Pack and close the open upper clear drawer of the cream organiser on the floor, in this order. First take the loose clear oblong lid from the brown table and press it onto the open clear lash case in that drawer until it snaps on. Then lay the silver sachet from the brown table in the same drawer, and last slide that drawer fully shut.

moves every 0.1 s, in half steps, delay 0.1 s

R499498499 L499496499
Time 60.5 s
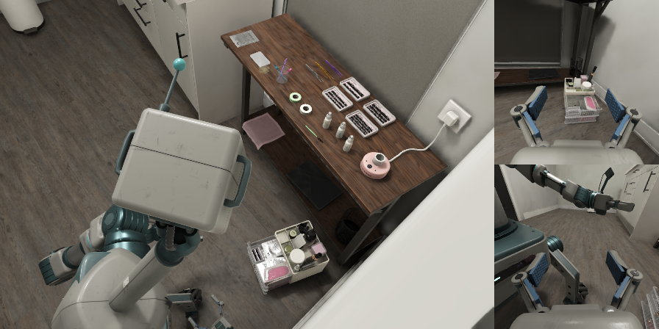C556 R466837318429507570570493571096e446812229 L462823391598507519520490402096e354782336

R500496500 L500494500
R501490499e504492501 L500490500e503498500
R501480499501500499500e506484500 L501482499501500499500e504494496
R500474500e506476500 L501474499e503490494
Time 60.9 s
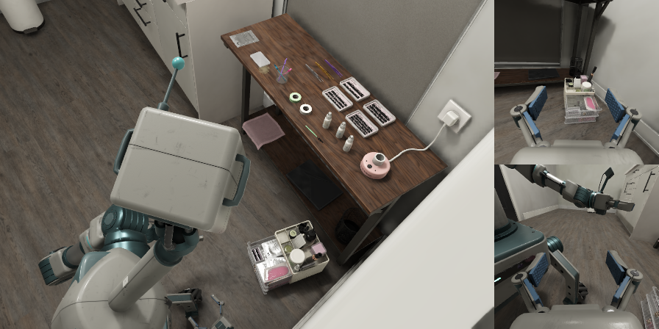C556 R467836318429508570570493571096e446812229 L463822391598507519520490402096e354782336

R500470500e504470501 L500468500e500484497
R501462499e503462503 L500462500e497476500
R501456499500500497500e503456503 L499456499e496472501
R500452500e501454501 L499450499499500499500e493468502
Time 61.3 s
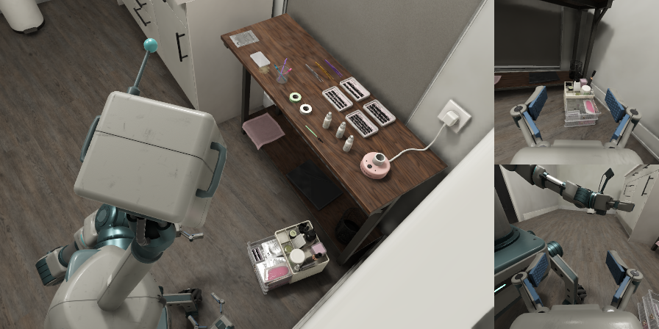C556 R467829319430508571570492571096e447805229 L463815391598506519519491402096e354778335

R499446499e503454500 L500444500e492466503
R499446499e503454500 L501446499e492466506
R500448500e501454501 L500448497e493466504
R499456499e501456504 L499454499501500499500e494468503
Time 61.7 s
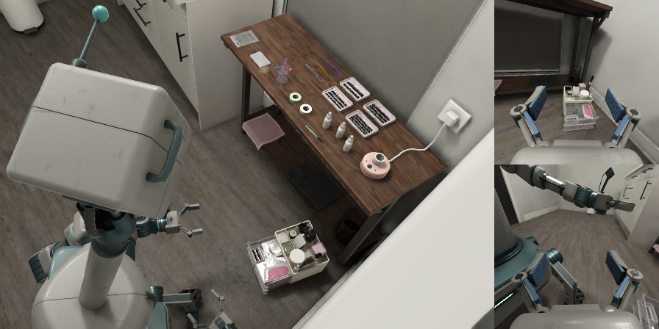C556 R467818319430509571570491571096e447795229 L463803391598505519519490402096e352771335

R499456499e501456504 L499456499e496468504
R499456499e501454504 L499456499e494468506
R499456499e501454504 L499454499e494466506
R499458499e501454504 L499456499e496468504
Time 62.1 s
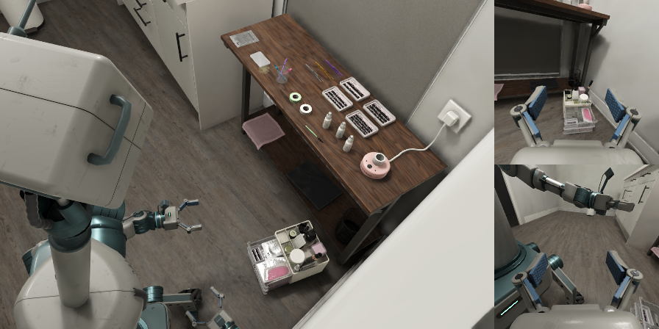C556 R467809319430508571570491571096e446786229 L463794391598504519519490402096e351763335

R500456500e501454504 L499458499e494468506
R500456500e501454504 L500458500e494466506
R499458499e501454504 L500458500e496466504
R497456497e500454503 L499454499e496466504
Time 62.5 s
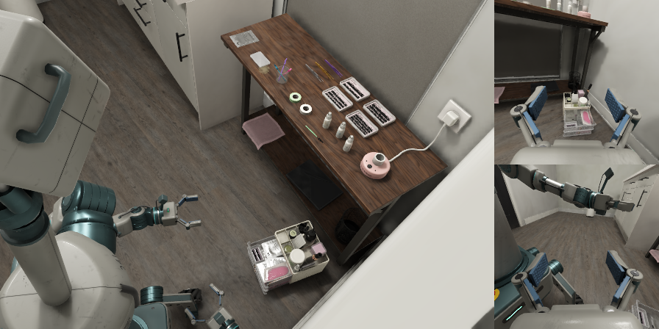C556 R467800319430508571570491571096e446776230 L463786391598504519519490402096e350756336

R499456499e500454503 L499454499e493464504
R499458499e500454506 L499456499e496464504
R499454499e500454506 L499456499e496464504
R499454499e500454503 L499456499e496464504
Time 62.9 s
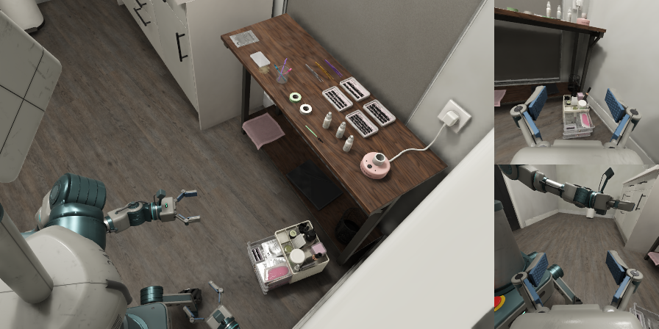C556 R467791319430508571570491571096e446766231 L463776391598505519519490402096e349748336

R499458499e501454504 L499458499e496464504
R499456499e500454506 L499454499500500503500e494462506
R499454499e500454506 L499454499e494462503
R499456499e501454504 L499456499e497464503
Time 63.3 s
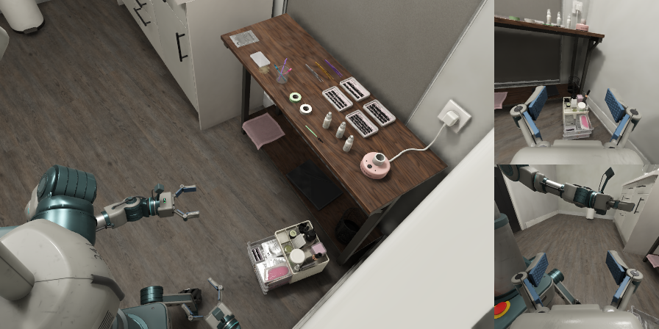C556 R467782319430508571570491571096e446756231 L463767391598506519519490402096e348740337

R499456499e500454503 L499456499e496462504
R499458499e500454506 L499456499e496462504
R499456499499500501500e499454504 L497456497e497462503
R499454499e500456503 L497454497e497462503
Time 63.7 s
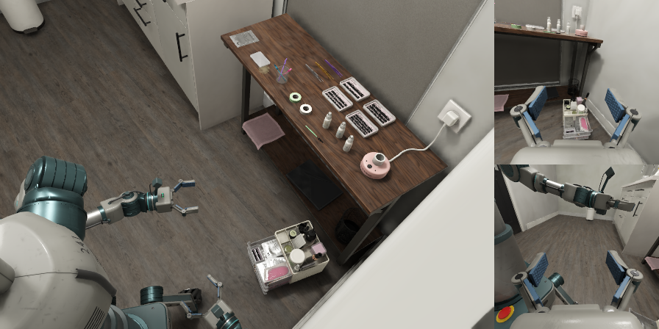C556 R467774319430508571570491571096e445746232 L463760391598506519519490402096e347732338

R499458499e500456503 L499456499e497464503
R499458499e499456504 L499456499e499464504
R499458499e499456504 L499458499e499462501
R497454497e500456503 L499456499e497460503
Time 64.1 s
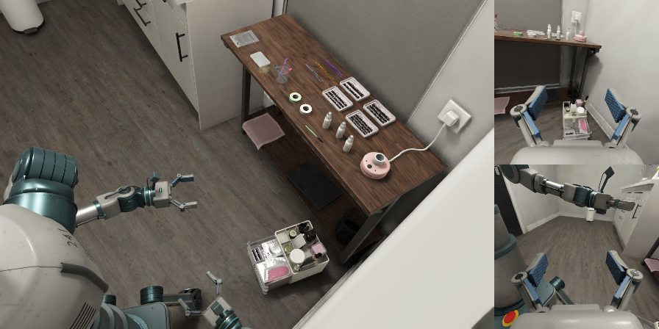C556 R467764319430508571570492571096e445737233 L463750391598506519519490402096e346724338

R497458497e500456503 L499456499e499462501
R499458499e499456504 L497458497e499462501
R499456499e499456504 L497456497e499460501
R499456499e499456504 L499454499e499460501
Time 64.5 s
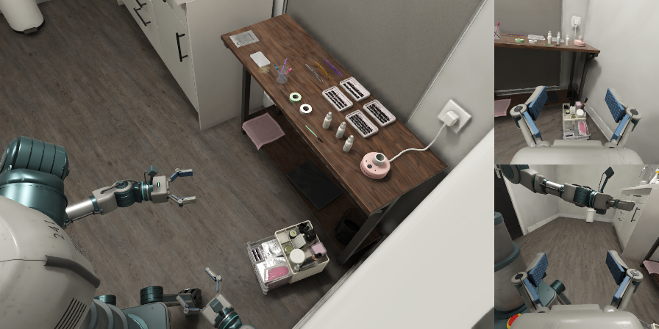C556 R467757319430508571570492571096e445728233 L462742391598506519519490402096e346716338

R497456497501500501500e499456504 L499454499e500460500
R497456497e499456504 L499458499e501460499
R499460499e500454506 L500460497e503462497
R500466497e502456507 L500464497e507464493
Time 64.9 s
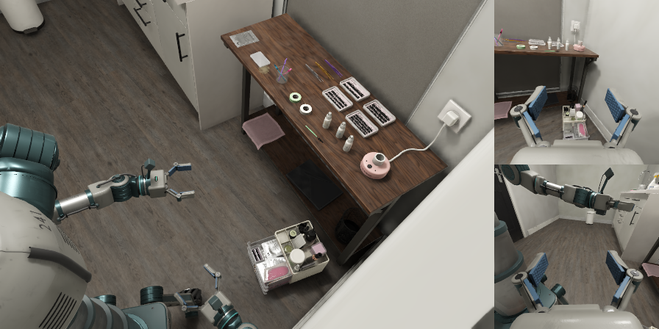C556 R466746319430507571570492571096e444718234 L462733391598506519519490402096e346707338

R500472497e502464507 L499472499e506470494
R499480499e501476504 L499480499e503480497
R499486499e500490503 L499486499499500501500e500490497
Le499496499
